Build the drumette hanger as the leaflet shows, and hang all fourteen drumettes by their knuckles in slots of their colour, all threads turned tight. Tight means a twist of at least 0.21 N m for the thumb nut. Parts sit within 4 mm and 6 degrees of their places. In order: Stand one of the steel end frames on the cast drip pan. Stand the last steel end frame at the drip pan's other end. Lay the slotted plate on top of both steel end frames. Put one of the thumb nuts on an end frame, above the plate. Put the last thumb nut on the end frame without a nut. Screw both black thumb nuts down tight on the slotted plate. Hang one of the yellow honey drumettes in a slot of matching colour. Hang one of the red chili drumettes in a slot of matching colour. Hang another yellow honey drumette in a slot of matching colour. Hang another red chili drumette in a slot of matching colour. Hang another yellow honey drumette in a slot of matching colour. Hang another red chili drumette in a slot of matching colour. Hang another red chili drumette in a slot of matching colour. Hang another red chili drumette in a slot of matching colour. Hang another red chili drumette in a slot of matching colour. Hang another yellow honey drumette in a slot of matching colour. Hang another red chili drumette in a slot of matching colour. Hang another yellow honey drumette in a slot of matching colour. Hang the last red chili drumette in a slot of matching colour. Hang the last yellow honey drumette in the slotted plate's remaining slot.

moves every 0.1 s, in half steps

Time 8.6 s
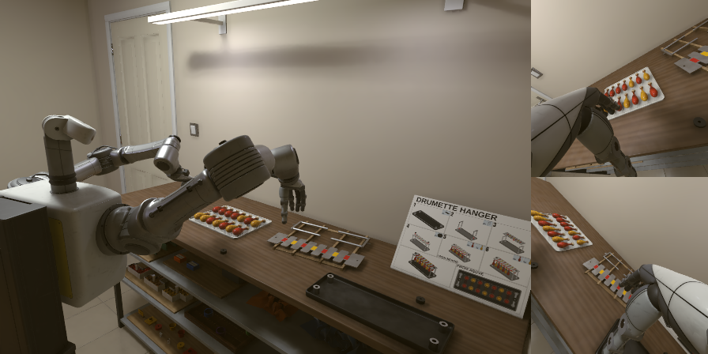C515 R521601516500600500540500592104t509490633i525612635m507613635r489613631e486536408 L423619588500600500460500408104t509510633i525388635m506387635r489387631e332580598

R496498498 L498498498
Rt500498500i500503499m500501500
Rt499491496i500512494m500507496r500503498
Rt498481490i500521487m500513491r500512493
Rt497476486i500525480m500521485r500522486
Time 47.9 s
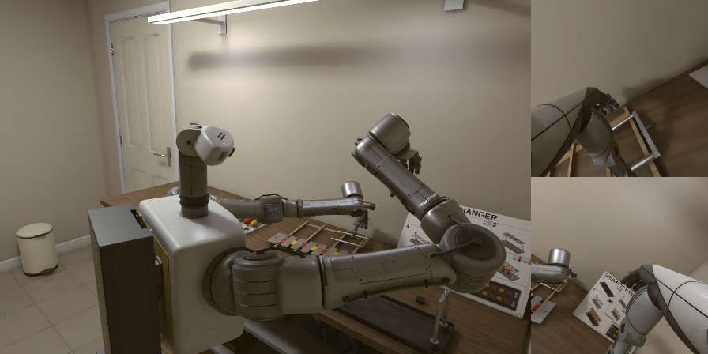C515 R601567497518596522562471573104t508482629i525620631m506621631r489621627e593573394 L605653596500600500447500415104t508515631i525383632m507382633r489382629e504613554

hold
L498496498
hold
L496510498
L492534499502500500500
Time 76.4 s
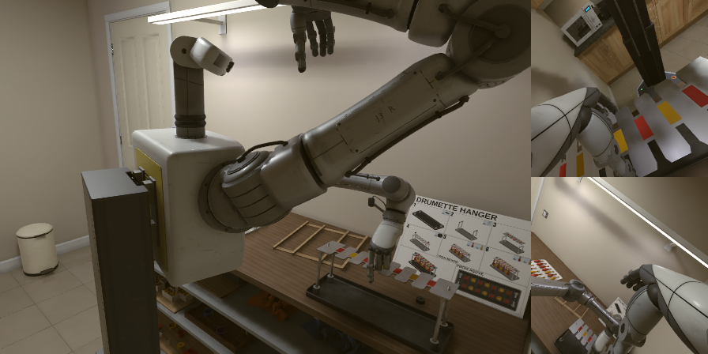C515 R523485449513596526541471586104t508482629i525620631m506621631r489621627e571483369 L586630479509599509561487578070t509511632i516397635m507453580r490457571e522567528

Lt499504499
L498500502t501491502i500501500
L498498504t502486503
L498498504t502487502
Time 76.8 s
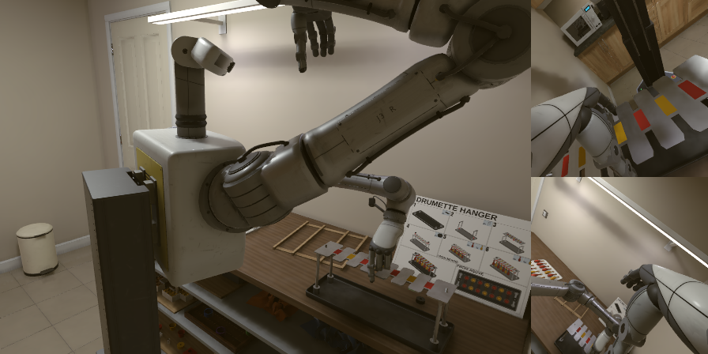C515 R523485449513596526541471586104t508482629i525620631m506621631r489621627e571483369 L587630480509599509561487578065t509507633i516398635m507453580r490457571e522567527

L501496506t501492501
L503498508
L503498508
L503498508
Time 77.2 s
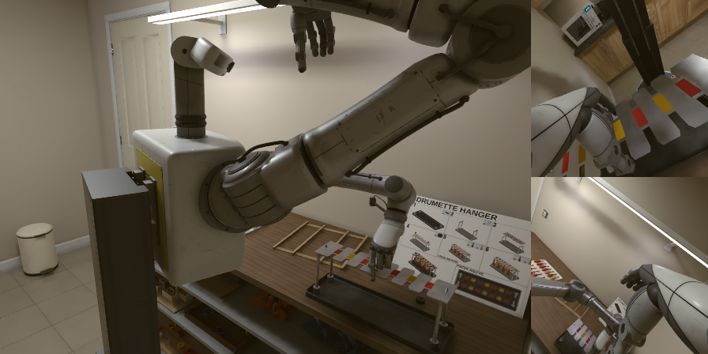C515 R523485449513596526541471586104t508482629i525620631m506621631r489621627e571483369 L588630481509599509561487578058t510500634i516398635m507453580r490457571e522567527

L503498508
L503498508
L503498508
L503498508i500503501
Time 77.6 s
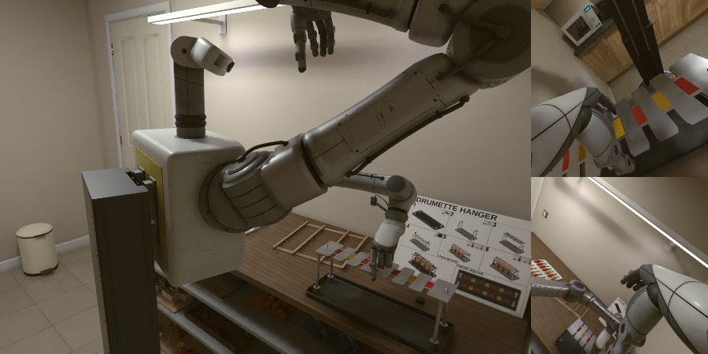C515 R523485449513596526541471586104t508482629i525620631m506621631r489621627e571483369 L589630482509599509561487578059t510500634i516396635m507453580r490457571e523566526

L501498508i500504501
Li501506501
L498486504
L498464502i501508502e504472504
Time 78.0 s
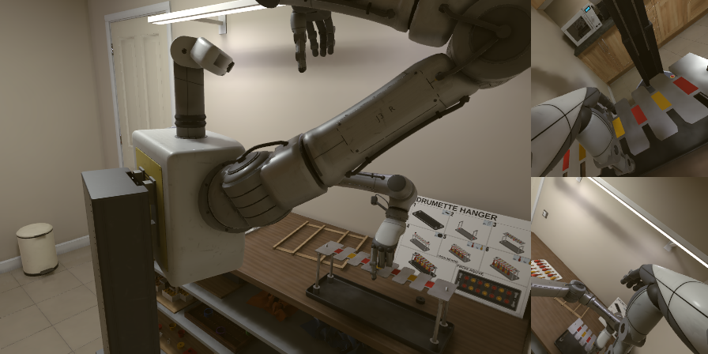C515 R523485449513596526541471586104t508482629i525620631m506621631r489621627e571483369 L589630483509599509561487578059t510500634i516395635m507453580r490457571e523566526

L496444502e503464510
L496436500
L494450499i499500500
R494498499 L496474500i499497499
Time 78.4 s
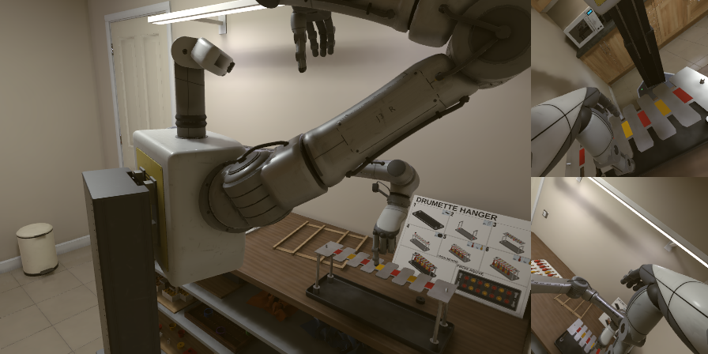C515 R523485449513596526541471586104t508482629i525620631m506621631r489621627e571483369 L590618483510599509561487578056t510500634i517402637m507453580r490457571e523559529

L496492500
Li500497499
hold
Lm500500501
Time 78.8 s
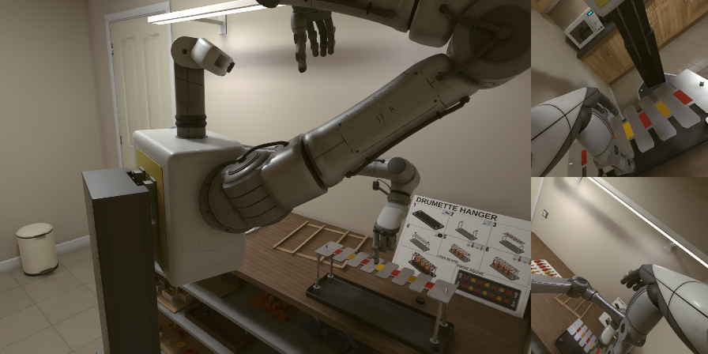C515 R523485449513596526541471586104t508482629i525620631m506621631r489621627e571483369 L590617483509599509561487578057t510500634i516399635m507453580r490457571e523559528

Lt500503500i503496500m499499512
Lt499506500i506493500m498485537
Lt499509500i507493501m499461550
Lt499508499i507494500m501439540
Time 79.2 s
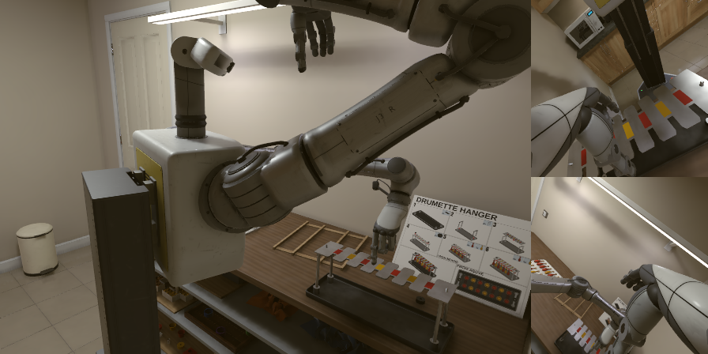C515 R523485449513596526541471586104t508482629i525620631m506621631r489621627e571483369 L590617483509599509561487578074t509506634i522392635m505440617r490457571e523559528

Li504496499m502456519
Lm502472503
Lm501489499
Lm500493499
